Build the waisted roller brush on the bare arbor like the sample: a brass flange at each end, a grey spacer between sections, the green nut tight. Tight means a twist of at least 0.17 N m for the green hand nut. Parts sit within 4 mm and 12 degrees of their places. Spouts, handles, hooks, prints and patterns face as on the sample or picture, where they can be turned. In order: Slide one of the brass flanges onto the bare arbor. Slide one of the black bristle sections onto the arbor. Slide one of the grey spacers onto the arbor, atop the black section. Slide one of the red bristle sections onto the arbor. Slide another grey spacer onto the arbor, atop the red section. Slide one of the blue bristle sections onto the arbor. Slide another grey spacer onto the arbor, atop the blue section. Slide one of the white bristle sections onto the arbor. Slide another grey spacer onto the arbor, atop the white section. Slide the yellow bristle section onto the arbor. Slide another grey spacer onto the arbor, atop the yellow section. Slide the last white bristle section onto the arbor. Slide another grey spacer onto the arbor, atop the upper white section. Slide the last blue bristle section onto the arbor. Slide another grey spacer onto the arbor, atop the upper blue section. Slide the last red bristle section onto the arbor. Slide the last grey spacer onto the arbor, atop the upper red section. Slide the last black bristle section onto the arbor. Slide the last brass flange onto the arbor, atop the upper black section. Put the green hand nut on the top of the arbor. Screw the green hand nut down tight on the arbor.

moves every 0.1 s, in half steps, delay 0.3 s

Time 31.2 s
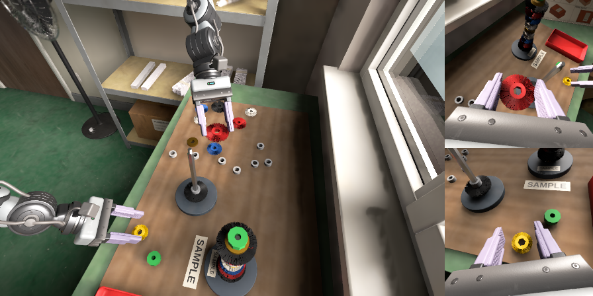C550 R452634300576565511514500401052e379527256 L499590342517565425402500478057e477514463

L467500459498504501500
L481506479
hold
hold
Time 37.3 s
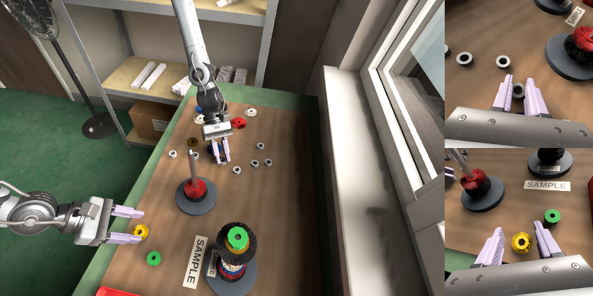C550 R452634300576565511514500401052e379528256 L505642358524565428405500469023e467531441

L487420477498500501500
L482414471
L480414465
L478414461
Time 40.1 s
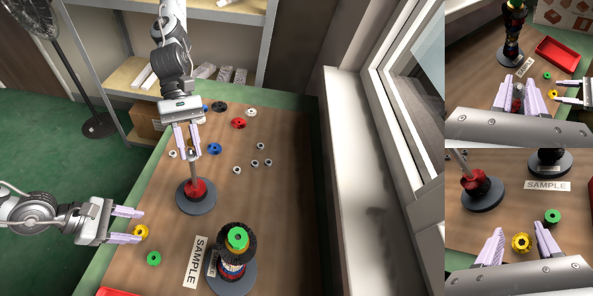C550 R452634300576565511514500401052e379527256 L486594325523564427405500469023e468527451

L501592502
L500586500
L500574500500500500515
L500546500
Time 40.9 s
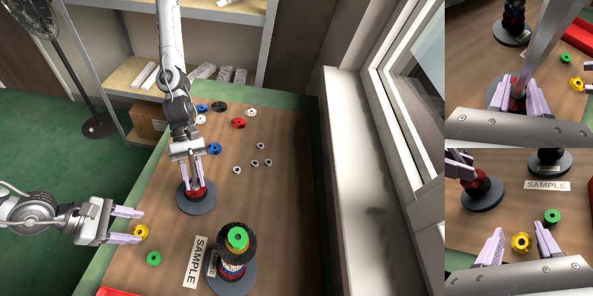C550 R452634300576565511514500401052e379527256 L486627325523564427405499469036e463535435

hold
hold
hold
L498492518
L498484539
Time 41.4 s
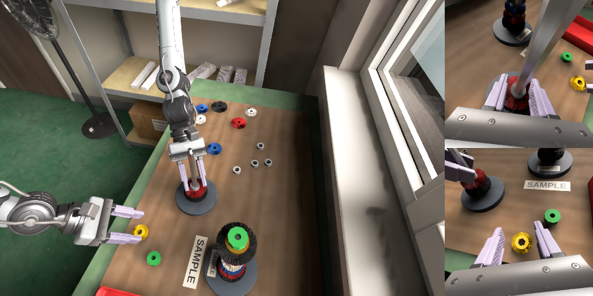C550 R452634300576565511514500401052e379527256 L486628326524564427405500469038e463535435

L509484565
L521488580500500500527e503474563
L531498589
L533508588
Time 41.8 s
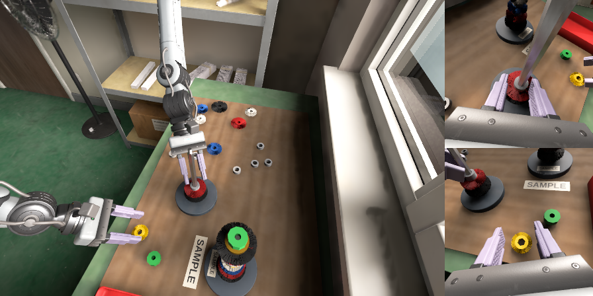C550 R452634300576565511514500401052e379527256 L486625331524565427405500469038e463533439

L535514589
L531520591
L525526587
L520530578
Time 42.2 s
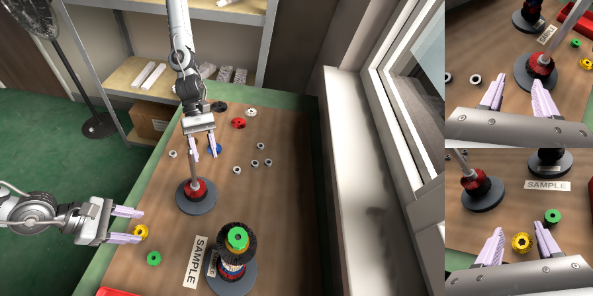C550 R452634300576565511514500401052e379527256 L493625351524565427405500469054e465527452

L512532558
L503530535
L499520513
hold
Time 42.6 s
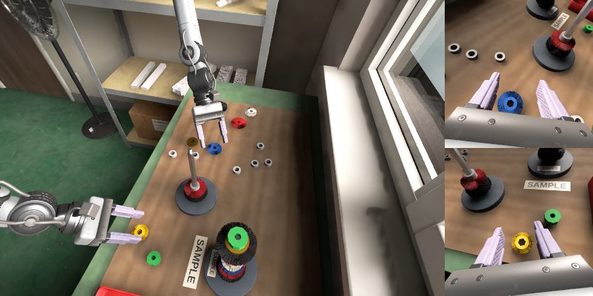C550 R452634300576565511514500401052e379527256 L498631369524564427405500469065e466523458

hold
hold
L500514500
L500528500
L499532498
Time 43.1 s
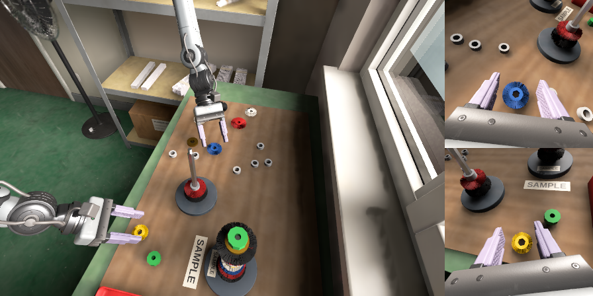C550 R452634300576565511514500401052e379527256 L498635372524564427405500469065e465524457

L499528498500500500478
L500520500
hold
L503502501
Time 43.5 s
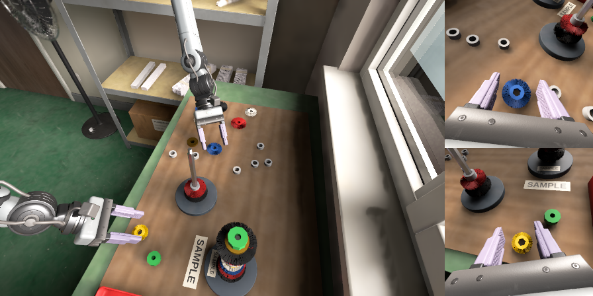C550 R452634300576565511514500401052e379527256 L498639372523564427405500469065e465526453

hold
L500500500
hold
L500500500500500500490
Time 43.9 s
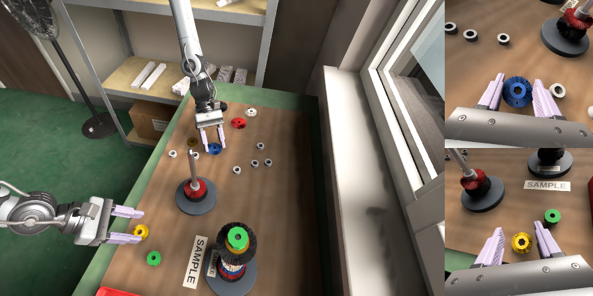C550 R452634300576565511514500401052e379527256 L498642372523564427405500469050e464528451

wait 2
L499478496
L496452491
L495428481500496500500
L491412467497492499500
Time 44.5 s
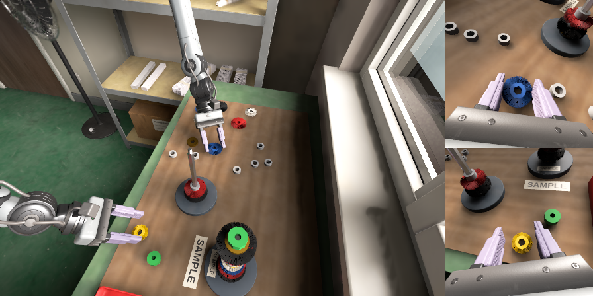C550 R452634300576565511514500401052e379527256 L498642372523564427405500469049e464528451

L489406455497492499500
L487406451500492500500
L488408449500492500500
L486410448498492501500
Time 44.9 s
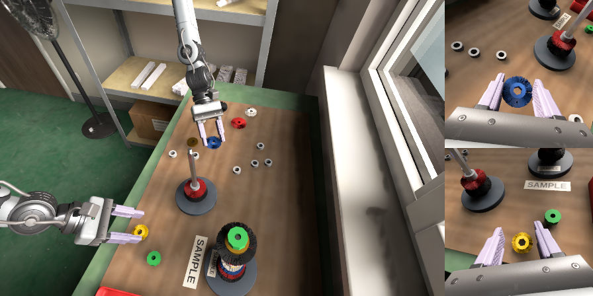C550 R452634301576565511514500401052e379527256 L497627367526564428406500466049e465522461

L484410444498490501500
L486412441500490500500
L484416438500492500500
L484420431500492500500
